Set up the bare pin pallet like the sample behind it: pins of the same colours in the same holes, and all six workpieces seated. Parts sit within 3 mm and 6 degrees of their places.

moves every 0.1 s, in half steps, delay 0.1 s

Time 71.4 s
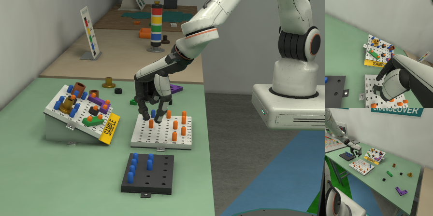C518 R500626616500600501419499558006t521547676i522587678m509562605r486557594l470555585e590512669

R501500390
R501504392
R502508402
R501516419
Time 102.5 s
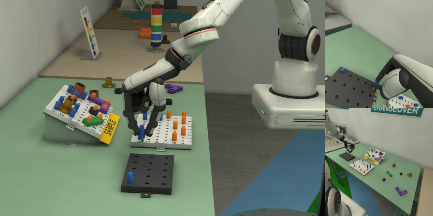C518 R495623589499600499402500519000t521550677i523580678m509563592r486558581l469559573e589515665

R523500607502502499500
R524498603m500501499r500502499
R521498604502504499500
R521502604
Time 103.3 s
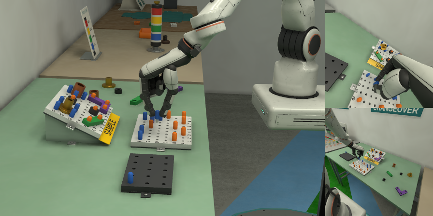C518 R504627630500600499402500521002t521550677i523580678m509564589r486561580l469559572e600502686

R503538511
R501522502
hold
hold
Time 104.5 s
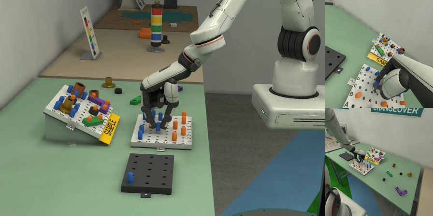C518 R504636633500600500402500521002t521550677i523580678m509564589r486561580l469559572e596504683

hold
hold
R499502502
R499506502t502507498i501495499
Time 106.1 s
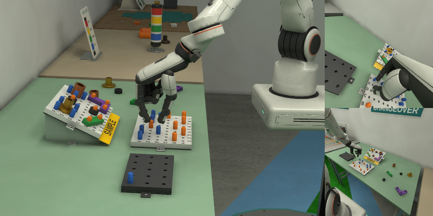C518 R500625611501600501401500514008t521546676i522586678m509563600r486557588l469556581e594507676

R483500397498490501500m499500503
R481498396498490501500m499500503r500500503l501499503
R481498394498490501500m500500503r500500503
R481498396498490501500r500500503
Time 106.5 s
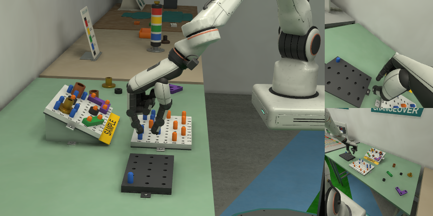C518 R496626588501600501400501507008t521546676i522586678m509563604r486557592l469556584e588516663

R481498396498490501500m500499502
R481498396498490501500
R481500396498490501500
R481502403498490501500
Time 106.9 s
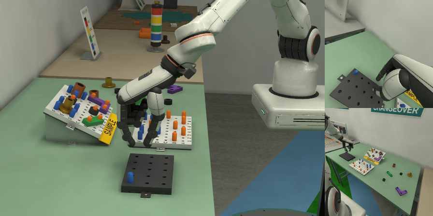C518 R491626565501600501400501500007t521546676i522586678m509562606r486557593l470555585e582530650

R482508411497490503500
R487516425497490503500
R491526453498492501500
R496526480
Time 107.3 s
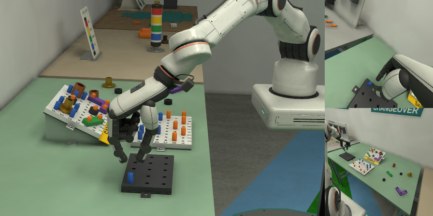C518 R488630549501600502400501493007t521546676i522586678m509562606r486557593l470555585e578545641

R497516495496498501500
R500504500
hold
hold
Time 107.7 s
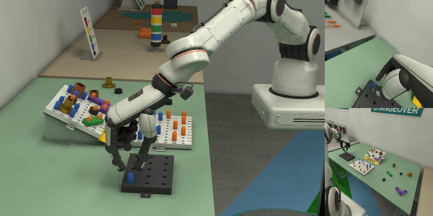C518 R488632548501600500400501492007t521546676i522586678m509562606r486557593l470555585e578547640

R504512501
R504528501t500503500i500498500
R504528501t500505500i500495500
R501516502
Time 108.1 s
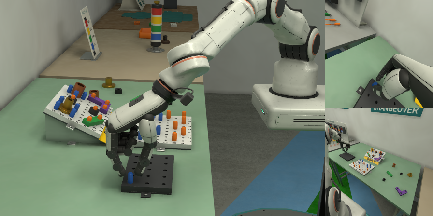C518 R488636548501600500400501492005t521547677i522585678m509561606r486557593l470555585e577547640

R501506502t500504500i500495500
Rt500501500i500499500
Rt501504498i501495498m500500498r500500499l501500499
R503496503t501508497i501492497m500499495r500500496l501501496
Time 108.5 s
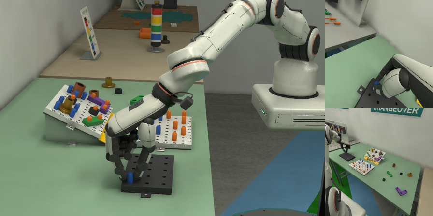C518 R488638548500600500400500492001t521550677i523582678m509562605r486557593l470555584e577548640

R503478503
R503456505t501508498i501493498m500500495r500500496l501501496
R507436527500504500500m500500495r500500496l501501497
R513428554500508500500r500501496l501501497
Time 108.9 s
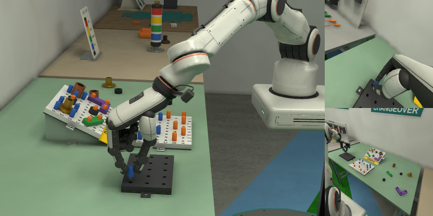C518 R489631550500600500400500493000t521550676i523581678m509562599r486557588l470557579e578543642

R517440582500510500500m500500496r500501496l500501497
R522466602502510501500m500500496r500501496l500500497
R523488611502510501500m500500496r499501496l500501497
R526494616502510499500m500500496r499501497l500501497
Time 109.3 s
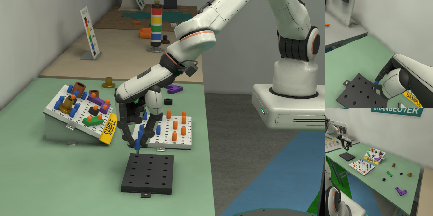C518 R493622570499600499400499500000t521551676i523581678m509562594r486558583l470558575e584524655

R527498614502510499500
R524500616502510499500m500501497r500502498l500501498
R523500613502510499500
R523500613502510499500m500502498r500502499
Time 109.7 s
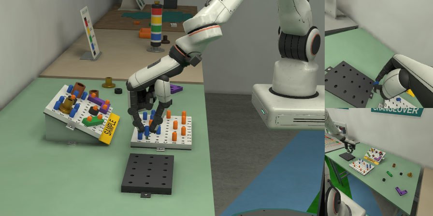C518 R498622594499600499400500507000t521551676i523581678m509563590r486560580l469560573e591512668

R525502612502510499500
R525508607502510499500
R521524592502510499500
R512538564502508499500
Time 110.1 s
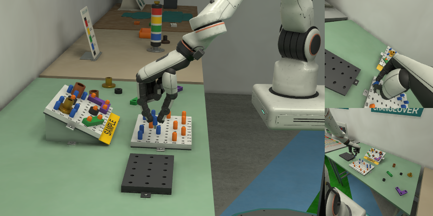C518 R502624614500600499401500514001t521551676i523581678m509564589r486561580l469560572e596506678

R506546535502506499500
R502540513
R501522502
hold
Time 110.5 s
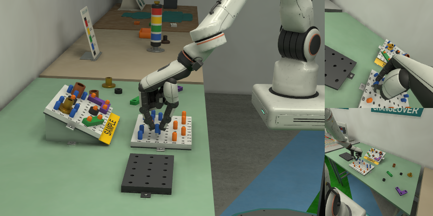C518 R503633620500600500401500517001t521551676i523581678m509564589r486561580l469560572e595506678

hold
R501502502
R502506501
R504510501
R501508502
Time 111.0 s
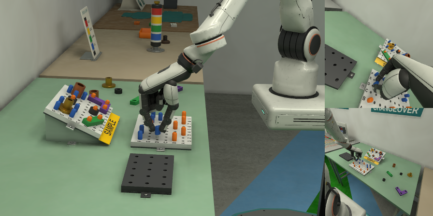C518 R504634620500600500401500517001t521551676i523581678m509564589r486561580l469560572e594506678

R501508502
R501506502
hold
hold
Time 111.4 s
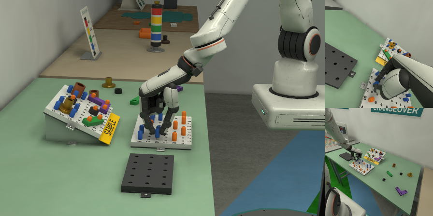C518 R504636620500600500401500517001t521551676i523581678m509564589r486561580l469560572e594507677

hold
R501502502
R501506502t500506498i501494498
R501508502t500502499i500498499
R502506501t500499500i500501500
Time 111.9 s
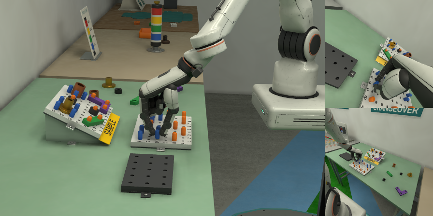C518 R504637620500600500401500517001t521550676i523581678m509564589r486561580l469560572e593507677

Rt500499500
R501496502t500498500i500502500
R501478502t500498500i499503500
R502460507
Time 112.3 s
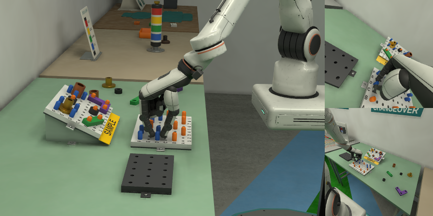C518 R504638620500600500401500517004t521548676i523583678m509564589r486561580l469560572e593507676

R504446535499508502500t500493500i499508500m500500503r500498503l500499502
R507448569500516500500t500489500i499512500m500498509r500497509l501497507
R510464595500520500500m500499506r500499507l500498505
R512486608500522500500m500499509r500499504l501498507
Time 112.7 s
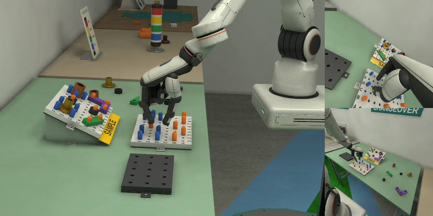C518 R504628627500600500403500523015t521541676i522591678m509563593r486558584l469558575e598503683

R512496616501524498500m499499507r500500503l501499506
R512498616502524499500m499499507l501498504
R512500616502524501500m500500503r500500503l500500502
R512500614502522501500m500501502r500500503l500500501
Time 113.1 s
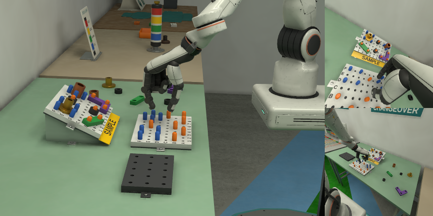C518 R507626654500600499409500541022t521536676i521597678m509561604r486558590l470555583e607499695

R512498614502522499500
R512500616502524499500r500500502
R510500615502524501500m500500501
R512500614502524501500
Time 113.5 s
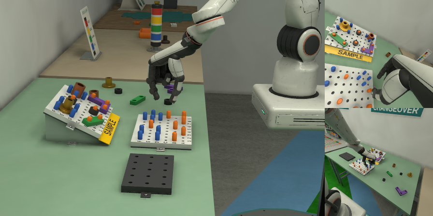C518 R509627678500600499417501555022t521536676i521597678m509562605r486558593l469555584e613497702

R512500614502522499500
R512500614504522499500
R510504614504524501500
R511512612504524501500
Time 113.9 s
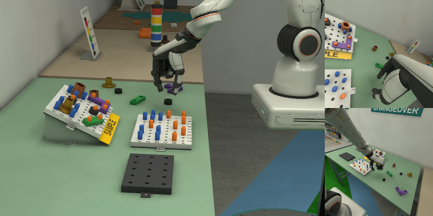C518 R511627700500600499425501567022t521536676i521597678m509562605r486558593l469555584e616497705

R510528595502524501500
R508540571504522501500
R506546543504520499500
R501540517504514499500
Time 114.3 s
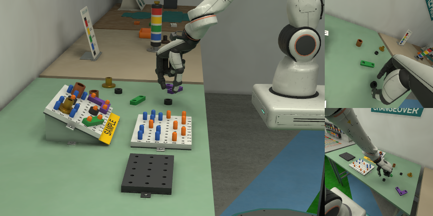C518 R513633721500600499439501579022t521536676i521597678m509562605r486558593l469555584e611497705

R501526504504508501500
hold
hold
R499498502500500500500
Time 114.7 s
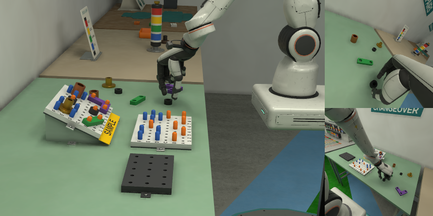C518 R513638722500600500443500582022t521536676i521597678m509562605r486558593l469555584e607498705

hold
hold
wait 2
R501500498
hold
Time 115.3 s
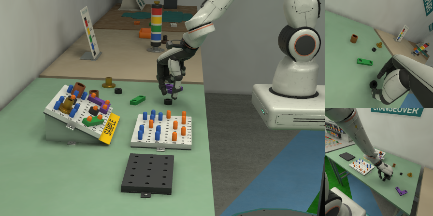C518 R513638722500600500443500582022t521536676i521597678m509562605r486558593l469555584e607498705

hold
hold
R499502504
R496506507
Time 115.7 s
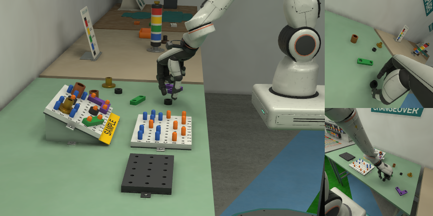C518 R513638722500600500443500582022t521536676i521597678m509562605r486558593l469555584e607498705

R498514506
R501520502
R502522501
R500518500
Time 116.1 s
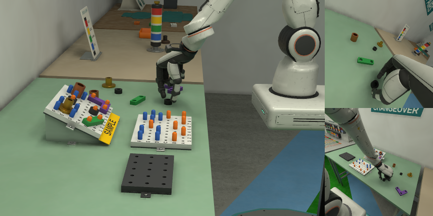C518 R513642723500600500443500582022t521536676i521597678m509562605r486558593l469555584e602499705

R500514500
R502506501
R502504501
hold
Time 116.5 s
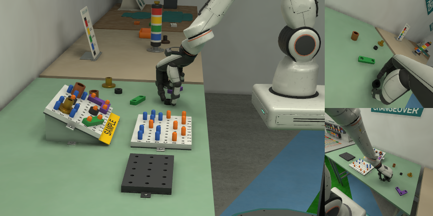C518 R513644723500600500443500582022t521536676i521597678m509562605r486558593l469555584e601499704

hold
R502498501t500501500i500498500
R502494501t500504500i500495500
R502494501
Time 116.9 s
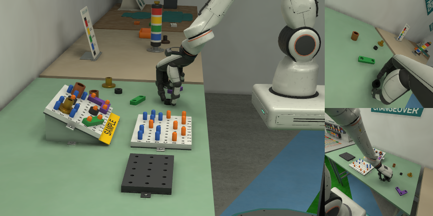C518 R513644723500600500443500582021t521537676i521596678m509562605r486558593l469555584e601499704

Ri500495500
Rt500503500i500495500
Ri500495500
Rt500503500i500495500
